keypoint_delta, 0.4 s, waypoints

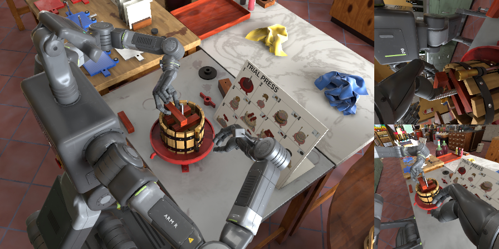R 90 885 635, -66 74 11, 16 0 99, 13, tips 15 33 124, 24 61 125, 6 61 126, -10 40 66, -21 39 60. L -61 974 862, 43 66 -62, 81 3 59, 23, tips 15 -26 124, 24 -64 126, 6 -65 125, -10 -43 56, -22 -42 51. Base. Camera 1185, 0 78 63, 100 0 0

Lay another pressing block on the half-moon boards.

R500500500501500504499500495t500500500i500500500m500499500r500500500l500500500 L499514501488501491511502509t502485496i499508498m499507497r500500500l500500500 B500500500
